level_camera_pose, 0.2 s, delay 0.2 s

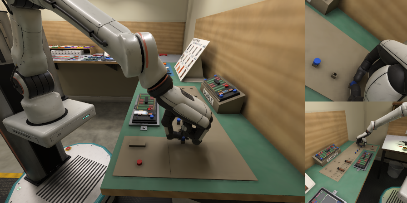R 101 305 327, 0 100 1, 100 0 -3, 0, tips 24 51 155, 26 79 156, 9 63 90, -14 59 81, -31 59 73. Base. Camera 1143, 0 46 89, 100 -1 0
R525576332500600501600500497000t500500500i500500500m500500500r500500500l500500500 B500500500

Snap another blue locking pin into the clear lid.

R525577332t501506498i501495498m500501498r500502498l500500499
